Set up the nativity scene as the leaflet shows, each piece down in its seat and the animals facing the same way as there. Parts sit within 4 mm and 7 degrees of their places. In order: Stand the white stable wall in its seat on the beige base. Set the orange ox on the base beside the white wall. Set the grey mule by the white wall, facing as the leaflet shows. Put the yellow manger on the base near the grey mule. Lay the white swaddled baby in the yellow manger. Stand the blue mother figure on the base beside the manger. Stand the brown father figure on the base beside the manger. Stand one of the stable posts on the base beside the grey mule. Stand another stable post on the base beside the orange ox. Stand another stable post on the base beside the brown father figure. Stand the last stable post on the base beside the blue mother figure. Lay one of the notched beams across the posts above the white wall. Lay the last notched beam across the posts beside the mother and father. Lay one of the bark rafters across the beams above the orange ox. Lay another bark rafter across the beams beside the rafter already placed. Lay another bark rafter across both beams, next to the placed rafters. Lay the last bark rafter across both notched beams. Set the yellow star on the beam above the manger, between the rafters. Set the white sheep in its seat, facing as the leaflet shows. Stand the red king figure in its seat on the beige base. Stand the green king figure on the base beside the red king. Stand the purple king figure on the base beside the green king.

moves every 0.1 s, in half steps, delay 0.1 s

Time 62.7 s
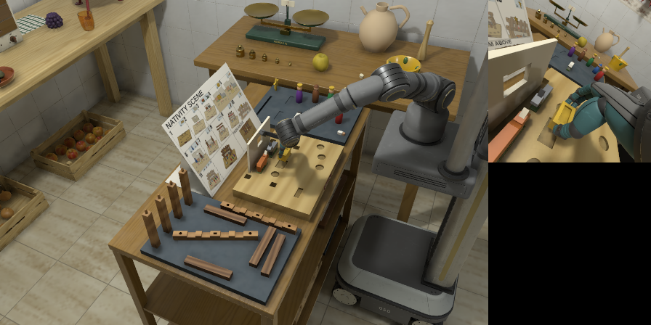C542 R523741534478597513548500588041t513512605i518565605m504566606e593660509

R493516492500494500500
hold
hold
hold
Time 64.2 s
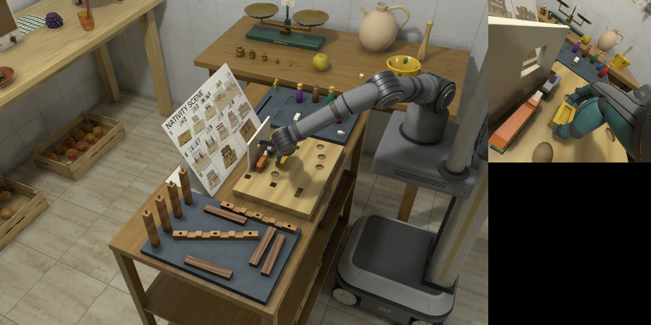C542 R521747531479597511548500588041t513512605i518565605m504566606e590665509

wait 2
R499500502t501502500
Rt500501500i500499500m500499500
Rt500499500i500501500m500501500
Rt500499500i500502500m500502500
Rt500498500i500503500m500503500
Rt500497500i500503500m500503500
Rt500494500i500506500m500506500
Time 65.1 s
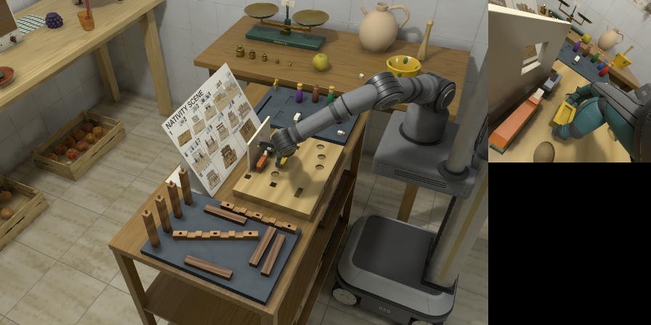C542 R521748531479597511548500588044t513510605i518567605m504568606e590666509

Rt500496500
Rm500503500
hold
R502498501
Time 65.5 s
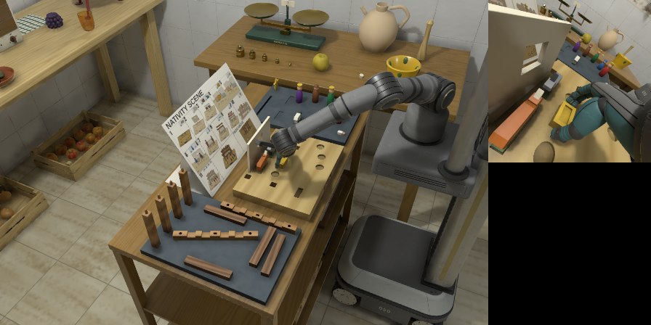C542 R521748531479597511548500588054t513506605i518573606m503573606e590666509

R502492501
R502482501
R501474503
R501470503
R501478503
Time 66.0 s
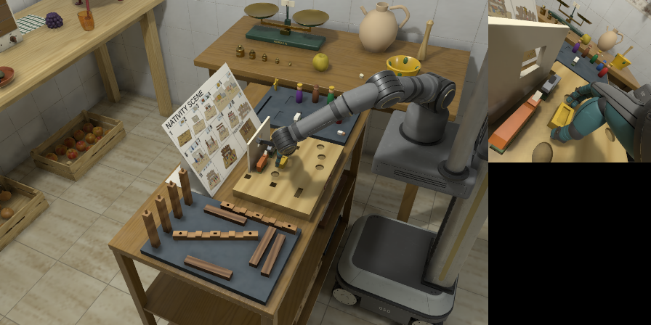C542 R521746531479597511548500588055t513506605i518573605m503573606e590665509

R499486502
hold
hold
hold
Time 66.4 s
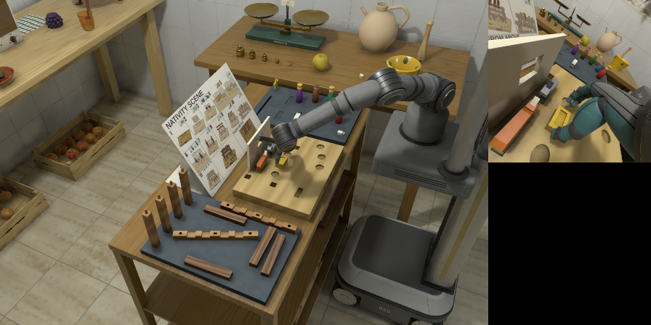C542 R521743531479597511548500588055t513506605i518573605m503573606e591663509

R502496501t500502500i500498500m500497500
R508492506499500497500t500508500i500492500m500491500
R530490526496500494500t500511500i500488500m500488500
R557488548494500490500t500503500i500496500m500499500
R582490569493500488500t500505499i499497499m500498499
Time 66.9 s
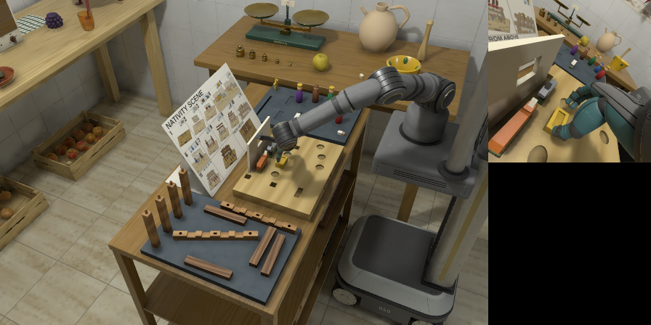C542 R523742532481598511548500588042t513512605i518566606m503566606e591662510

R596492578495500488500t500501500i500497500m500497500
R602496583496500489500t500504500i500496500
R603498586495500491500t500502500i500499500m500499500
R604500584495500491500t500508499i500495499m500498499
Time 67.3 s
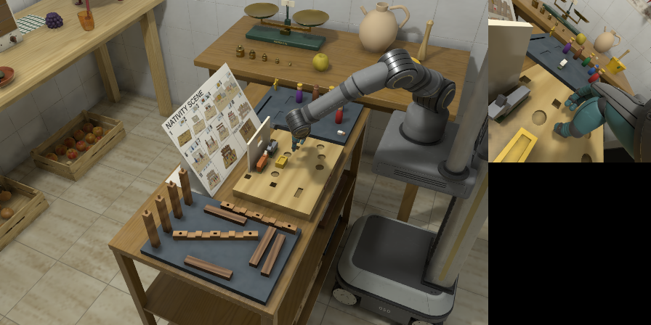C542 R538741544487599507548500588034t513515605i518562605m504562606e598650513

R603500586495502491500t500501500i500499500
R604502584495502491500t500505499i500496499m500497499
R603502586496500489500t500498500i500502500m500499500
R604506584496500489500
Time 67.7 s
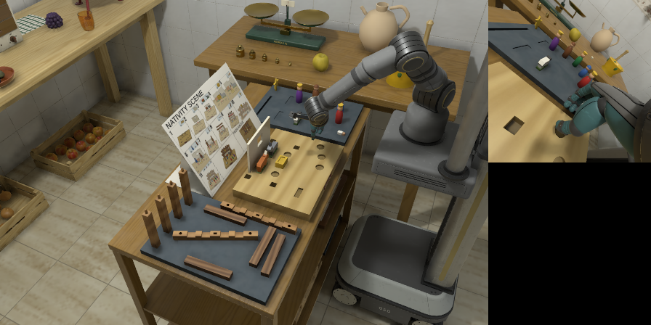C542 R555741559491600504548501588028t513519604i518559605m504561605e605641519

R600508582496500489500i500502501m500501501
R587518572495500491500
R571526559495500491500
R544530537
